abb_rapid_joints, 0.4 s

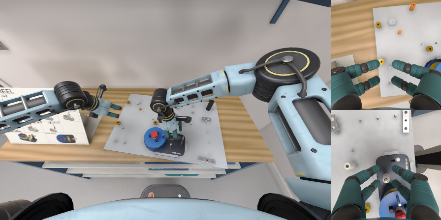R joints 105 9 -118 100 -76 81 99, 377 -50 91, -7 -31 -95, -97 25 0, 25, tips 19 -21 131, 19 21 131, -19 21 131, -19 -21 131. L joints 99 79 -106 128 -109 63 -51, 464 266 145, 41 -11 -90, -25 -97 0, 21, tips 19 18 109, 19 -18 109, -19 -19 109, -19 19 109. Torso joints 749. Base. Head 0 52. Camera 130 2 582, 62 0 -78, 0 -100 0
T_ROB_R: MoveAbsJ [104.7,8.9,-117.7,100.2,-76.2,81.2,98.6], vmax, fine, tool0;
T_ROB_R: g_MoveTo 25.3;
T_ROB_R: Set_thumb [18.7,-20.8,130.9];
T_ROB_R: Set_index [18.6,20.7,130.9];
T_ROB_R: Set_middle [-18.6,21.4,131.4];
T_ROB_R: Set_ring [-18.6,-21.1,131.3];
T_ROB_L: MoveAbsJ [98.7,78.5,-105.6,128.1,-109.0,63.0,-50.5], vmax, fine, tool0;
T_ROB_L: g_MoveTo 20.5;
T_ROB_L: Set_thumb [18.5,18.2,108.9];
T_ROB_L: Set_index [18.6,-18.5,109.2];
T_ROB_L: Set_middle [-18.6,-19.0,108.9];
T_ROB_L: Set_ring [-18.6,18.6,109.0];
Set_torso [748.6];
Set_base [0.0,0.0,0.0];
Set_head [0.1,51.5];

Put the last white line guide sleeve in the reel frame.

T_ROB_R: MoveAbsJ [106.7,15.4,-117.1,95.0,-77.5,84.3,82.4], vmax, fine, tool0;
T_ROB_R: g_MoveTo 27.1;
T_ROB_R: Set_thumb [18.7,-20.9,130.9];
T_ROB_R: Set_index [18.6,21.7,130.9];
T_ROB_R: Set_middle [-18.6,21.9,131.7];
T_ROB_R: Set_ring [-18.6,-22.1,131.3];
T_ROB_L: MoveAbsJ [98.7,78.3,-105.6,127.8,-109.0,63.0,-50.5], vmax, fine, tool0;
T_ROB_L: g_MoveTo 20.6;
T_ROB_L: Set_index [18.6,-18.6,108.6];
T_ROB_L: Set_middle [-18.6,-19.0,108.8];
T_ROB_L: Set_ring [-18.6,18.5,109.1];
